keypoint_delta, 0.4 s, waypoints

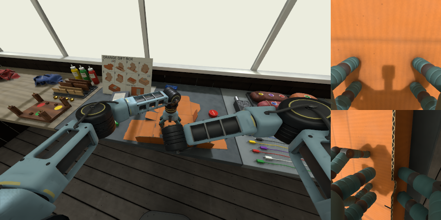R 38 462 303, 6 83 55, -8 55 -83, 26, tips 19 -20 131, 19 22 131, -19 22 131, -19 -21 131. L 27 520 417, 0 100 0, 100 0 -10, 66, tips 19 41 131, 19 -41 131, -19 -41 131, -19 41 131. Base. Head 6 43. Camera 537, 0 68 73, 100 0 0

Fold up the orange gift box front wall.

R504512536498497499502480532t500500500i500492499m500493498r500500500 L498515500496499500505500499t500502500i500503501m500498501r500495501
